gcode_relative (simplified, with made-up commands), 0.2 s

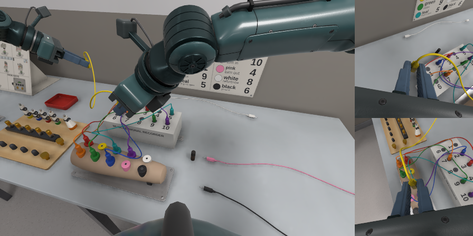R 384 117 271, 29 63 -72, 91 -42 0, 13. L 648 322 259, 43 -63 -65, -82 -57 1, 13. Base. Head 0 42. Camera 113 0 484, 74 0 -67, 0 -100 0

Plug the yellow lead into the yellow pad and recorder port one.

T1 G91 G1 X1.0 Y6.0 Z-4.0 A0.0 B0.0 C0.0 S0.0
T2 G91 G1 X-2.2 Y-5.2 Z-5.2 A0.0 B0.0 C0.0 S0.0
